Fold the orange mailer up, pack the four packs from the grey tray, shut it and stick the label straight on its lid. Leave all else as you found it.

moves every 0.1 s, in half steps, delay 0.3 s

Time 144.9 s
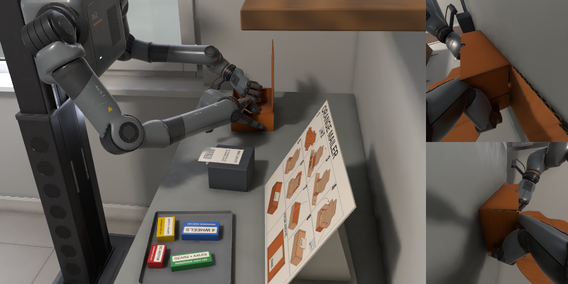C530 R528688602576565497507496600006t514536623i525558624m506558624r486543556e435644516 L536685654591541506495497600000t516464607i524448609m506455564r486458557e408642683

R495490485501502496500t506532483i499486494e485502486 L498512484503502506500
R482496469501504496500t505525488i499490496m500486493r500501499 L488512469504504501500
R476496458500506497500t505524490m500487494 L483512457504508501500
R470498450501506499500 L482512447504508501500
R465500444501508499500 L479514441503508500500
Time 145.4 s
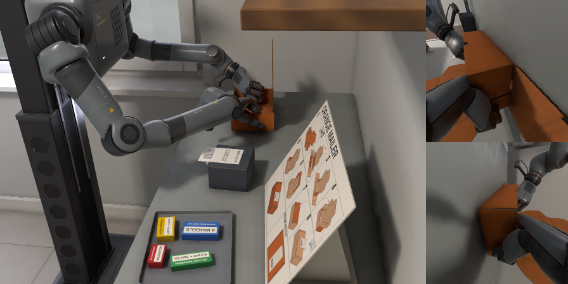C530 R528687599576565495508498600003t515538622i525558623m506558624r486543558e432645512 L536686652587550504497496600000t515464606i524448609m506455564r486458557e409642684

R460502437500508497500e441506458 L474514434501510501500
R459500433500508497500e439502454 L473514430503512503500
R460500435501508499500e438500458 L475514430504510501500
R463502437501510499500e438498464 L477514434504510501500
R467500447500508497500 L479514441504508501500
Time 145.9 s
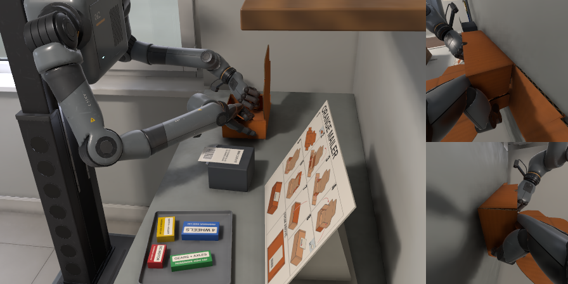C530 R518687584575565489516498599004t515538623i525558623m506559624r486543556e417648502 L531686636587549497505497600000t515464607i524448609m506455564r486458557e407644681

R473500455500506497500 L483514451504506501500
R481500468 L488514466503506503500
R490500482501502499500t503518493i499493498m500489495 L492514479
R497500492t501506498i500497499m500496498 L497514492504502501500
Rt500499500i500501500m500501500
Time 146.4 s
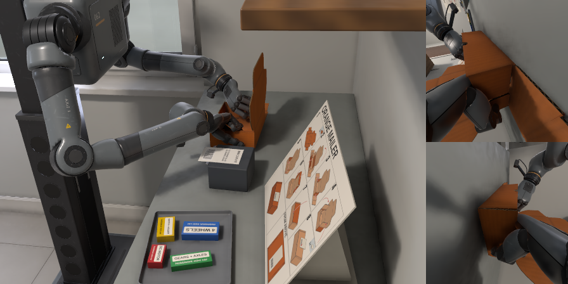C530 R509687569574565483524498597004t515538623i525558623m506559624r486543556e404647495 L526686620587549491513496599000t515464607i524448609m506455564r486458557e406646676

Rt500499500i500501500m500501500
Rt500499500i500502500m500502500
Rt500498500i500502500m500502500
Rt500493500i501506500m500506500r500499502
Rt501489500i501510501m500507500r500498505
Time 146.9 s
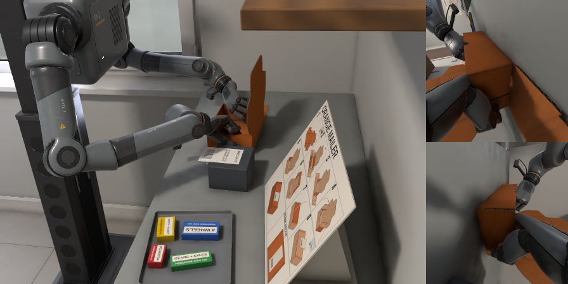C530 R508686567575564483524497597008t515536623i525560624m506560625r486543556e403646494 L525686618586549490514496599000t515463606i524448609m506455564r486458557e406647676

Rt501492500i501508501r500497506
Ri500504501r500498507
Ri500499500r500499505 Lt505483491i499516487
Rr500500504 Lt502494497i500506496
Lt500501500i500499500
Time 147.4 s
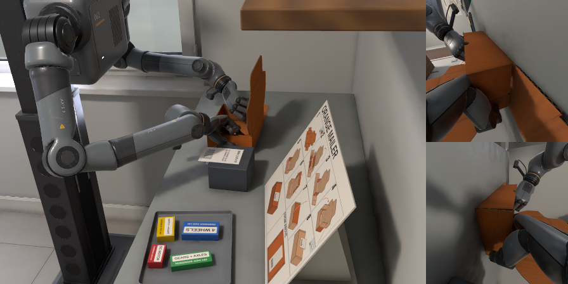C530 R508686567575564483524497597026t516526623i526570624m506568625r487541561e403646494 L525686618586549490514496599000t515463606i524448609m506455564r486458557e406647676

Lt500501500
Lt500502500i500498500
Lt500502500i500497500
Lt501506500i501492500m500500502r500501501
Lt502509502i501490500m500500505r500501505
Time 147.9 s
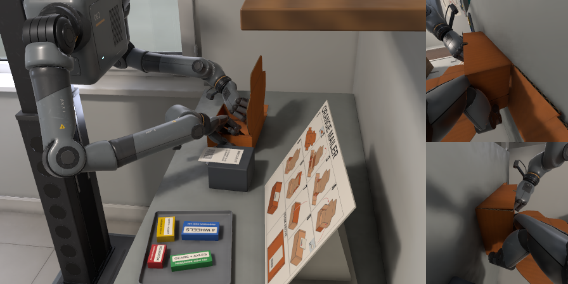C530 R508687567575564483524497597026t516526623i525568624m506568625r487540566e403646494 L525687618586550490514495599000t515466607i524447609m506455563r486458557e406647676

Lt503509502i501492500m500501510r500502506
Lt502504501r500502506
R499494501499500504500t500499500i500501500m500501500 Lt501500500i500499500m500501507r500501505
R489464506501502520500e514496497 Lt500498499r500500504
R479430510505504538500e532494498 L497498500500500500500t500504499i501495500m500500502
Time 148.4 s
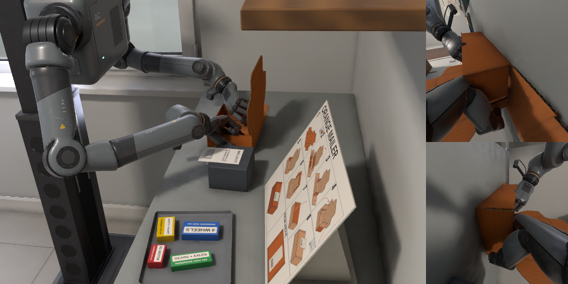C530 R508687567575564483524497597026t516526623i525568624m506568625r487540566e403646494 L525687618586551491514494599012t517475608i525437609m506456570r487459562e406647676

R482424513510502548500e552492503 L482468513503504508500t500511500i501490500
R491436521513500553500e573494514 L465436528506508522500t500513501i501488500e492478534
R503464547514500555500e589498540 L463430534502512538500t500508500
R513496570514500555500 L471442533499516551500t500501500
R517530569508500546500 L496468543502514557500t500498499
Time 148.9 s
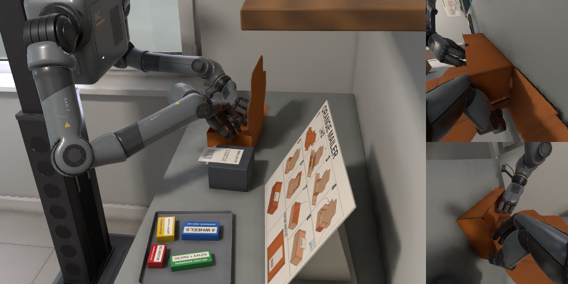C530 R504674570553583486526500597028t516525623i526569624m506569625r487540566e414645495 L522683620583555490516494598021t517481608i526430609m506456575r487460566e405644679

R516552551504500537500 L519494556504508559500
R511562527501502525500 L530508567507504559500
R505562510499502516500 L533516573507504559500
R501546501 L535534571504504556500
R500530500499500501500 L531550563503502552500
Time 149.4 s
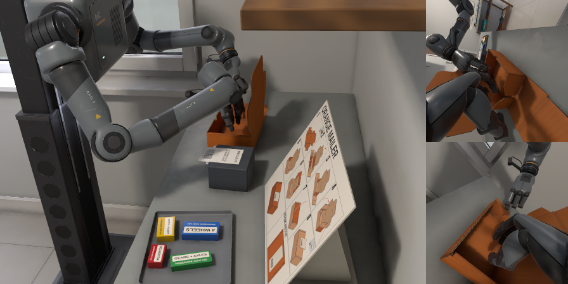C530 R506680585514599493526503597028t516525623i526569624m506569625r487540566e431645510 L518675632547587485527502596027t517484607i527424609m506456575r487460567e425636691

R500526500 L524554547503500544500
R500522500 L518550533502500532500
R500516497 L509532517502500516500
Ri500502501 L504512504502500504500
hold
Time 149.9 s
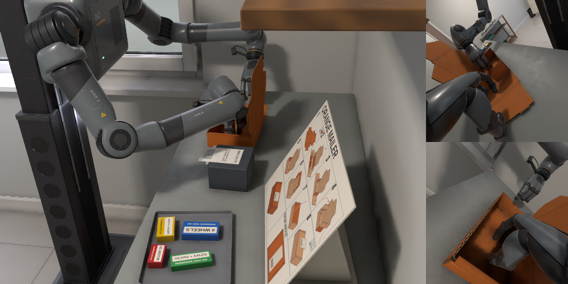C530 R506689586509599492526505596027t516525623i525568624m506569625r487540566e431646512 L525686649501599487526512596027t517484607i527424609m506456575r487460567e449631686

Ri500503502
hold
Ri500504502
Ri500505502 L500498500
L499498499
Ri501506502
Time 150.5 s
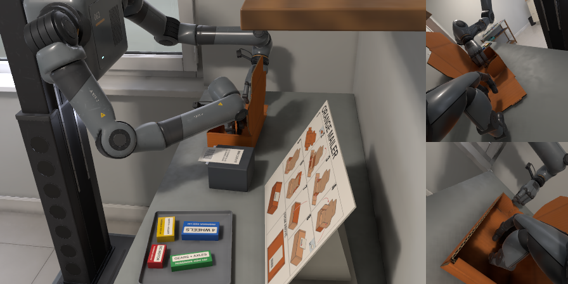C530 R506689586509599493526504596026t516525623i525566624m506569625r487540566e431646512 L525689650497599488526513596027t517484607i527424609m506456575r487460567e451631685

Ri501507501
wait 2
R498518496i501507501 L504506496499500501500
R498522496i501508502 L507512493496500502500
L507518493
Ri501509502 L504518496
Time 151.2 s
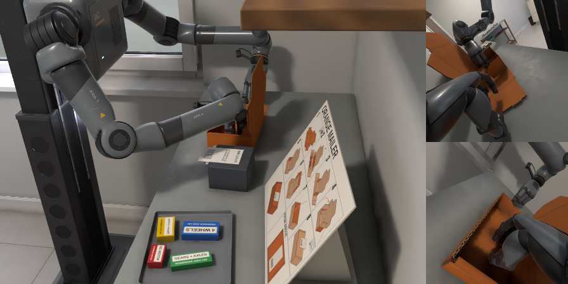C530 R506689586509599494526504596027t516525623i525567624m506569625r487540566e431646512 L525689650497599488526513596027t517484607i527424609m506456575r487460567e451631685

L503522500
Ri501510502 L501524501
L501518501
Ri501510502
R500522497496500502500i501510502
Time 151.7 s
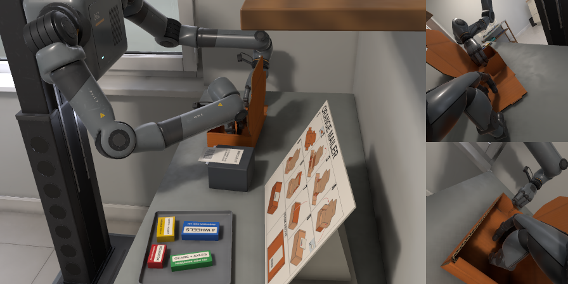C530 R506689586509599494526503596027t516525623i525567624m506569625r487540566e431646512 L526693649497599486526514596027t518483607i527424609m506456575r487460567e452632683

Lt499501501
Ri501511502
L500512492
Ri501512502 L497510483
L497510480t499501501
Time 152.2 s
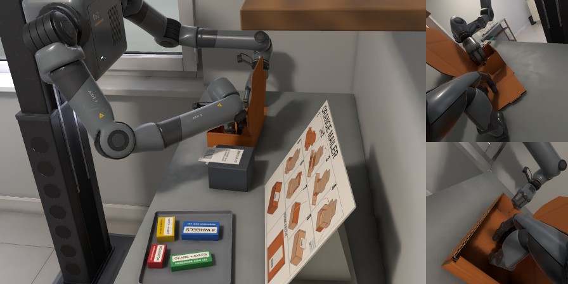C530 R506689586509599494526503596027t516525623i525568624m506569625r487540566e430646512 L526693649498599487526513596026t518483607i527424609m506456575r487460567e452632683

L497512483
Ri501513502
L498510490494500503500
Ri501514502 L498502493485502505500
Ri501514501 L500492494475502509500t500498501
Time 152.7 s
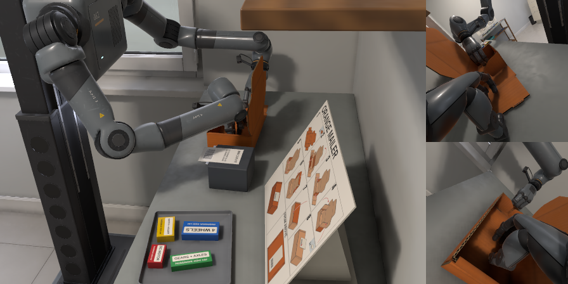C530 R506689586509599494526503596027t516525623i525567624m506569625r487540566e431646512 L525693646498599488525513596028t517485608i527424609m506456575r487460567e451633683

Ri501515501 L500484494469500509500t500497500
L501478493466500509500
L500472489468500508500t500495498
Ri501516503 L498470482473500508500t501494498
L495472473t501493497
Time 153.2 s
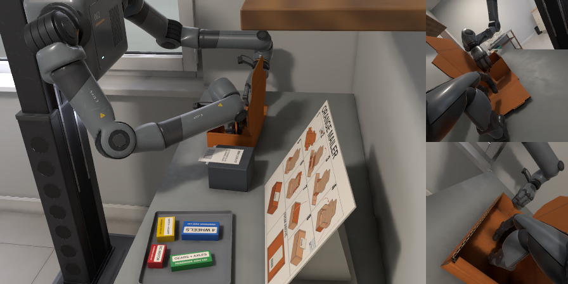C530 R506690586509599494526504596027t516525623i525567623m506569625r487540566e430646512 L525689646492594468524533591031t517487610i527424609m506456575r487460567e453632681

Ri502517503 L495476476499502501500t501497499
L495480479510500498500t500501500
Ri501516502 L497486477517500497500
L494490475522500494500
L497492477527500492500
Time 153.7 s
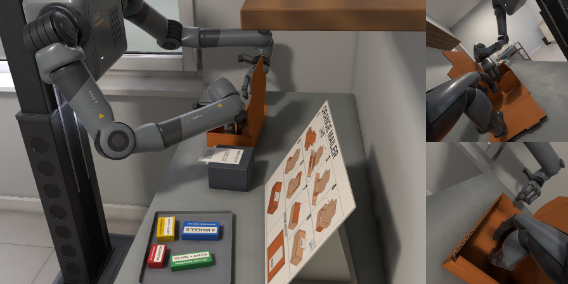C530 R506690585509599494526503596028t516525623i526569624m506569625r487540566e430646512 L523681640490591460524541588025t517482607i527424609m506456575r487460567e452633681

L505492510529500492500t500496499i500504499m500500499
L515496545529500492500t500498500i500502500m500500501
L520522560518500495500t500496499i500503499m500500499
L520552557t501490498i499509497m500500497r500500497
L514562535t500497500i500504500m500499500r500500501
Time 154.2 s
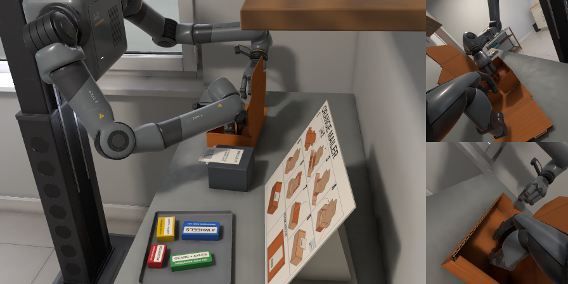C530 R506690585509599494526503596028t516525623i526569624m506569625r487540566e430646512 L523679641496599485526515595023t517481607i526426609m506456574r487460567e449631686

L505558510t500498501i500504501m500500501r500500501
Ri502518503 L498538482t500501501
L493518463t500499501
L495506473t500497499i499505498m500500499r500500499
L500504492t500499500i500501500m500500501r500500499
